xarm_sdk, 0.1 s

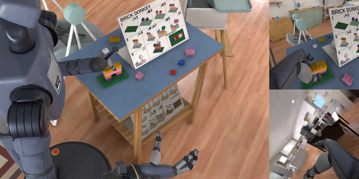R 495 -318 1154, 60 80 7, 80 -60 -5, 96, tips 15 -12 123, 21 106 124, 4 106 125, -13 107 122, -28 104 102. L 322 352 826, 46 21 -86, 42 -91 0, 25, tips 16 -19 124, 15 -75 125, 6 -43 73, -10 -41 62, -22 -39 58. Base. Camera 330 -738 1936, 6 63 -77, 99 -11 -1
right.set_servo_cartesian([494.6, -318.4, 1154.4, -33.9, -85.2, -93.0])
right.set_gripper_position(850)
right.move_thumb(14.9, -12.0, 123.1)
right.move_index(21.1, 105.6, 124.2)
right.move_middle(3.9, 106.3, 125.3)
right.move_ring(-12.6, 106.7, 121.6)
right.move_little(-28.1, 104.4, 102.2)
left.set_servo_cartesian([321.9, 351.6, 826.2, -180.0, -30.7, 24.5])
left.set_gripper_position(224)
left.move_thumb(15.5, -18.5, 124.1)
left.move_index(15.1, -74.5, 125.3)
left.move_middle(5.9, -43.2, 73.0)
left.move_ring(-10.4, -40.7, 62.3)
left.move_little(-21.8, -38.9, 57.7)
base.move(0.0, 0.0, 0.0)

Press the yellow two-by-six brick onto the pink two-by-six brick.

right.set_servo_cartesian([494.7, -318.5, 1153.3, -34.1, -85.2, -92.8])
left.set_servo_cartesian([328.1, 339.5, 825.1, -180.0, -30.0, 24.5])
left.set_gripper_position(221)
left.move_thumb(15.4, -18.7, 124.1)
left.move_index(14.9, -74.3, 125.3)
left.move_middle(5.8, -43.5, 73.6)
left.move_ring(-10.4, -40.7, 64.3)
left.move_little(-20.8, -38.9, 59.7)
base.move(0.1, 0.0, 0.0)
